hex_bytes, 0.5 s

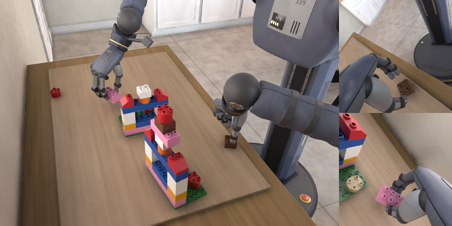R -177 509 753, 0 100 0, -71 0 -70, 25, tips 15 26 124, 23 66 126, 7 67 125, -10 40 60, -21 40 54. L 174 516 584, 0 100 0, -11 0 -99, 44, tips 15 -17 124, 24 -76 125, 7 -76 125, -10 -40 66, -21 -39 60. Base. Camera 576, 1 62 79, 100 -1 0

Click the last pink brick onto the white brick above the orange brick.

A447F446C8088103BDE3D80080080080080080080080080080180E7ED7F77FF7E18008008008008008008A7800800800800800800800800800800800800800800800800800800
